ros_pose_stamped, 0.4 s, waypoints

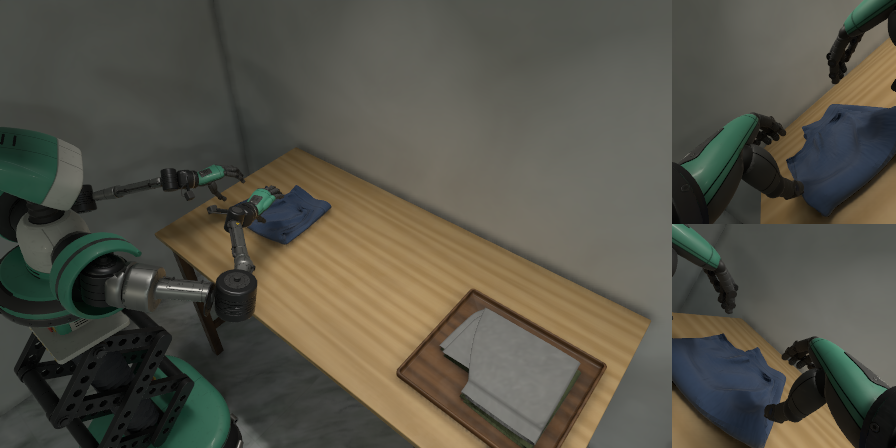R 612 -111 924, 50 16 -85, 81 27 53, 75, tips 15 2 124, 21 92 126, 4 91 126, -13 92 122, -28 94 107. L 610 72 917, 49 -15 -86, -82 26 -52, 75, tips 15 -1 124, 21 -92 125, 4 -92 125, -13 -92 122, -28 -94 107. Base. Camera -117 -1111 1930, 54 51 -67, 65 -75 -5
right_pose: {position: {x: 0.6115, y: -0.1110, z: 0.9236}, orientation: {x: 0.564, y: 0.779, z: 0.221, w: 0.162}}
right_gripper: {position: 0.0745}
right_thumb: {thumb_x: 0.0151, thumb_y: 0.0020, thumb_z: 0.1244}
right_index: {index_x: 0.0212, index_y: 0.0917, index_z: 0.1256}
right_middle: {middle_x: 0.0036, middle_y: 0.0914, middle_z: 0.1256}
right_ring: {ring_x: -0.0127, ring_y: 0.0922, ring_z: 0.1218}
right_little: {little_x: -0.0276, little_y: 0.0940, little_z: 0.1074}
left_pose: {position: {x: 0.6105, y: 0.0719, z: 0.9169}, orientation: {x: -0.571, y: 0.776, z: -0.214, w: 0.160}}
left_gripper: {position: 0.0754}
left_thumb: {thumb_x: 0.0150, thumb_y: -0.0015, thumb_z: 0.1244}
left_index: {index_x: 0.0211, index_y: -0.0919, index_z: 0.1251}
left_middle: {middle_x: 0.0043, middle_y: -0.0919, middle_z: 0.1254}
left_ring: {ring_x: -0.0129, ring_y: -0.0923, ring_z: 0.1218}
left_little: {little_x: -0.0277, little_y: -0.0938, little_z: 0.1074}
base: {forward: 0.0000, left: 0.0000, turn_left: 0.000}

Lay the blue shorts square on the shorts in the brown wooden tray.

right_pose: {position: {x: 0.5703, y: -0.1083, z: 0.8673}, orientation: {x: 0.567, y: 0.776, z: 0.222, w: 0.165}}
right_gripper: {position: 0.0748}
right_thumb: {thumb_x: 0.0152, thumb_y: 0.0018, thumb_z: 0.1244}
right_index: {index_x: 0.0211, index_y: 0.0919, index_z: 0.1255}
right_middle: {middle_x: 0.0036, middle_y: 0.0916, middle_z: 0.1256}
right_ring: {ring_x: -0.0126, ring_y: 0.0921, ring_z: 0.1218}
right_little: {little_x: -0.0274, little_y: 0.0942, little_z: 0.1078}
left_pose: {position: {x: 0.5677, y: 0.0658, z: 0.8606}, orientation: {x: -0.572, y: 0.775, z: -0.218, w: 0.161}}
left_gripper: {position: 0.0755}
left_thumb: {thumb_x: 0.0151, thumb_y: -0.0014, thumb_z: 0.1244}
left_index: {index_x: 0.0210, index_y: -0.0921, index_z: 0.1251}
left_middle: {middle_x: 0.0043, middle_y: -0.0921, middle_z: 0.1254}
left_ring: {ring_x: -0.0129, ring_y: -0.0925, ring_z: 0.1218}
left_little: {little_x: -0.0275, little_y: -0.0942, little_z: 0.1072}
base: {forward: 0.0001, left: 0.0000, turn_left: 0.000}
